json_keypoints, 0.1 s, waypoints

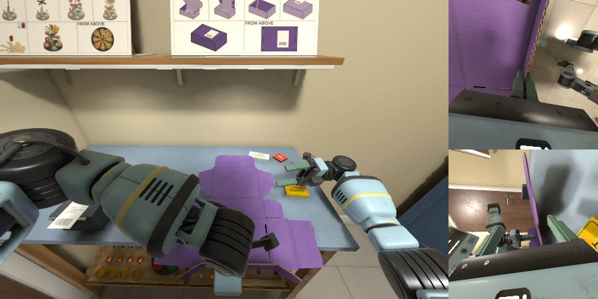R 611 -207 97, -13 99 -5, 28 -1 -96, 96. L 380 -9 20, 17 -1 -99, -98 2 -17, 3. Base. Camera 233 -1 465, 83 0 -56, 0 -100 0
{"right": {"points": [626.5, -326.1, 102.9, 594.3, -206.6, 152.4, 627.1, -207.9, 41.5]}, "left": {"points": [359.9, -8.0, 138.3, 369.4, -8.8, 18.2, 391.6, -9.2, 22.0]}, "base": [0.0, 0.0, 0.000]}

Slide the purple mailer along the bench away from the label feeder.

{"right": {"points": [627.4, -323.1, 104.4, 594.0, -203.4, 152.4, 627.6, -205.5, 41.9]}, "left": {"points": [348.4, -9.2, 128.7, 364.6, -9.9, 9.4, 384.1, -10.5, 13.8]}, "base": [0.1, 0.5, 0.001]}
